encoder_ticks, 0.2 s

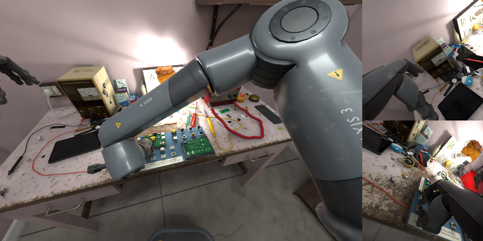R joints 123 19 -98 106 -102 68 -67, 375 148 28, 1 0 -100, 100 8 1, 4, tips 17 32 108, 25 61 108, 6 44 74, -13 40 66. L joints -16 93 49 109 87 -88 28, 468 500 284, -1 0 -100, -98 -20 1, 96, tips 17 13 122, 29 -106 123, 6 -107 125, -18 -107 121. Torso joints 465. Base. Head 0 43. Camera 133 0 465, 73 0 -68, 0 -100 0
3453,2262,929,3252,882,2821,1290,4,17,32,108,25,61,108,6,44,74,-13,40,66,1871,3105,2600,3287,3041,1045,2361,96,17,13,122,29,-106,123,6,-107,125,-18,-107,121,465,0,0,2048,2047,2538

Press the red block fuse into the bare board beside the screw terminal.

3453,2263,929,3252,882,2821,1290,0,17,37,108,25,56,109,6,44,74,-13,40,66,1871,3105,2600,3287,3041,1045,2361,96,17,13,122,29,-106,123,6,-107,125,-18,-107,121,465,0,0,2048,2048,2537
